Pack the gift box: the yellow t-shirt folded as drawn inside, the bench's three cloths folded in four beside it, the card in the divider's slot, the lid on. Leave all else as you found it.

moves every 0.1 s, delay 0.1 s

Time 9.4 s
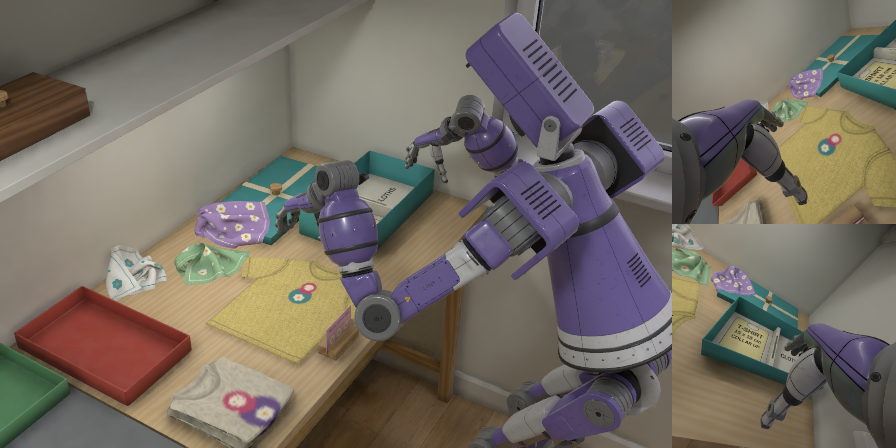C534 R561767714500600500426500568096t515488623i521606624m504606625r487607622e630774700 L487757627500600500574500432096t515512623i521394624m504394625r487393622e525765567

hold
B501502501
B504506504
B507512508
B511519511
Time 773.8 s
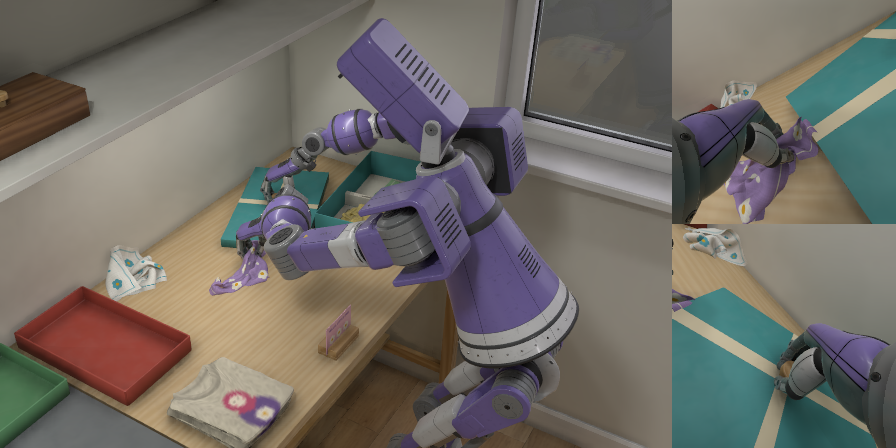C534 R461811747497600496401497515014t517536622i522561624m504569624r488562621e551735724 L448816688497600501598503479000t516461625i522448626m508451626r487453622e479756608

R500473498500500500500 L500475499e491488496
R500464498 L501467499
R501457499 L501460498
R502454498500501500500e510472507 L501455499
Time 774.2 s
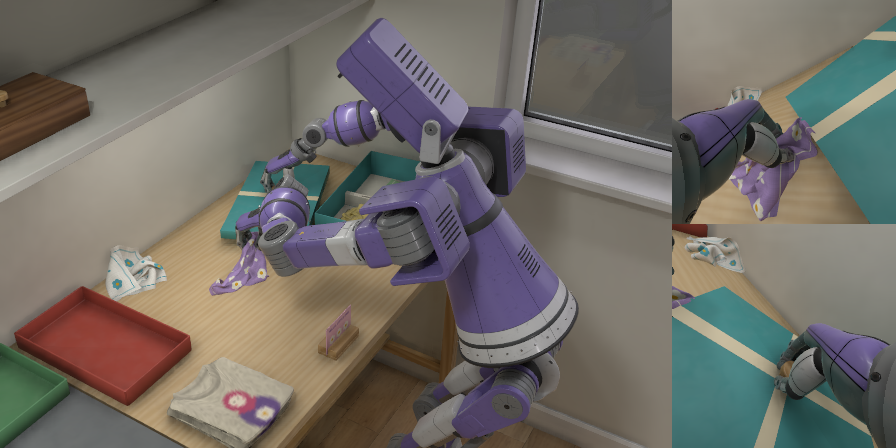C534 R462802747497600497401498515014t516536622i522562624m504569624r487563622e554730726 L448807688497600501598503479000t516461625i522448626m508451626r487453622e475752607

R503458499 L501459499500501500500
R504466499500501500500 L502467499
R507481498500503499500 L504482499499503500500
R511489498500505500500 L507491499500505500500
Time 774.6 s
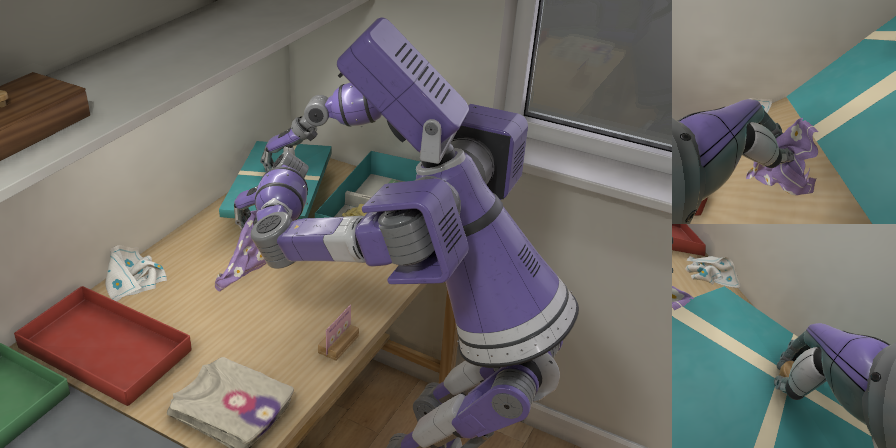C534 R463785746497600497401498516014t517536622i522562624m504569624r487563622e559720728 L449791688497600501598504478000t516461625i522448626m508451626r487453622e472746606

R517496496500505500500 L510496499500506500500
R522496496500505500500 L513497499500506500500e496498496
R526497496500505500500e528491505 L516498499499505500500
R530497496499506500500 L518498500500505499500
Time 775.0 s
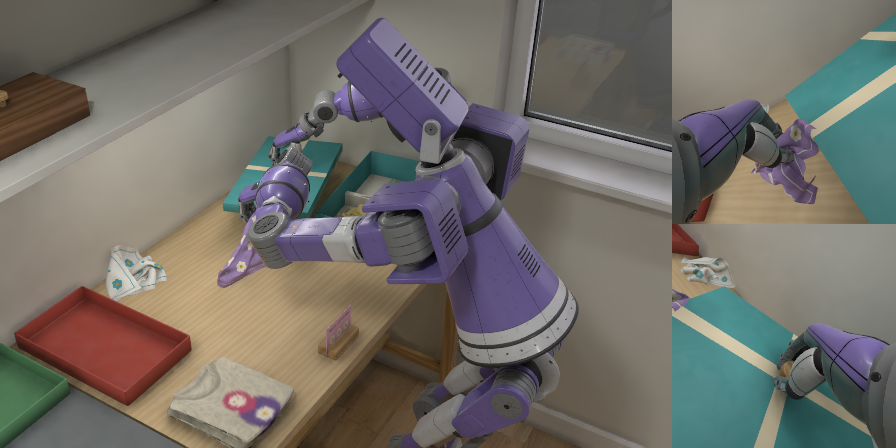C534 R470782745497600497403498523014t517536622i522562624m504569624r487563622e566717731 L453788688496600501596504471000t516461625i522448626m508451626r487453622e470745604

R532497495499506500500 L520498501500506499500
R533499495500505499500 L520500500500506500500
R534498495500505499500 L521499500500506500500
R534498495500506500500 L520499500500505500500
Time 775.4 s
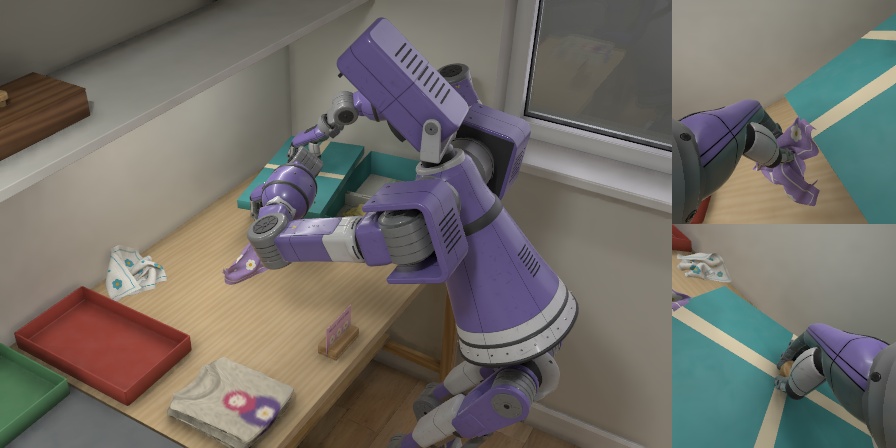C534 R482782743497600497405498531014t517536622i522562624m504569624r487563622e580715732 L460787688497600501593503463000t516461625i521448626m508451626r487453622e470745603

R533499495500506500500 L520499500500505500500
R530499495500505500500t502523490m501489497 L519500501500506500500
R528500495500505499500 L517500501500506499500
R527500495500506499500 L516500502500506499500
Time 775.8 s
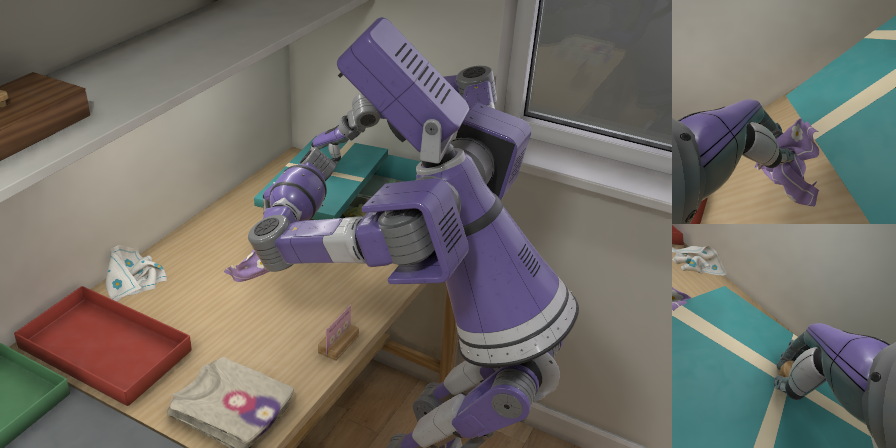C534 R495781741496600498408497538014t517536622i522562624m504569624r487563622e594716732 L468787688497600502590504457000t516461625i521448626m508451626r487453622e471746603

R526500495499506500500 L516500502500506500500
R525499496499505500500 L515501503500506500500
R525500496500505500500 L515501503500506500500
R525500496500506499500 L515501503500505500500e500498504
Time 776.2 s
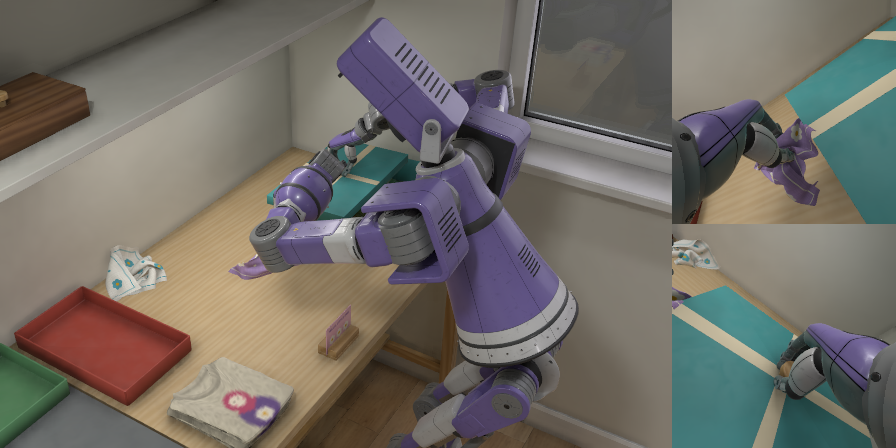C534 R507781739496600498411498546014t517536622i522562624m504569624r487563622e605718729 L475787689497600502586503448000t516461625i521448626m508450626r487453622e472747604

R525500496500506499500 L515500503500505500500
R525500496500505500500 L514500503500506500500
R524501495500505500500 L514501503500506500500
R524502495500506500500 L515502502500506500500
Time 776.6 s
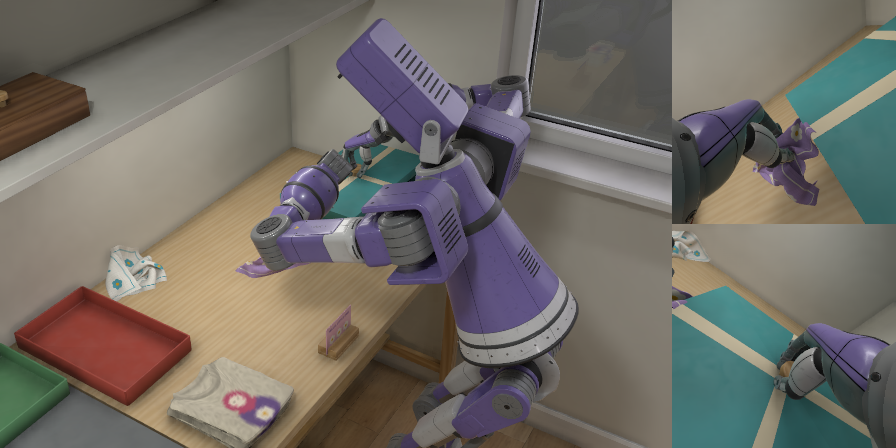C534 R518781738496600498415498553014t517536622i522562624m504569624r487563622e615720726 L481787690497600502581504442000t516461625i521448626m508450626r487453622e472747605

R523501494500506500500 L515502501500506500500
R523501494500505500500e521506487 L515502500500506500500
R521504493500505499500e518508487 L513505499500505500500
R517507494500504499500e514505491 L512508499500504500500
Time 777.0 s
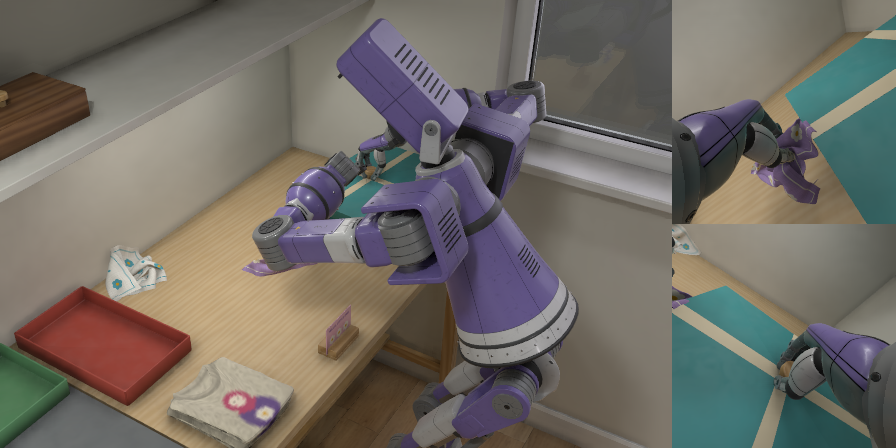C534 R527782735496600499420497560014t517536622i522562624m504569624r487563622e624721721 L487788691497600503576504435000t516461625i521448626m508451626r487453622e473748606

R512511495500503500500e510502493 L509511499
R509515496 L507515498499501500500
R505509498 L503510498500501500500
R502503499
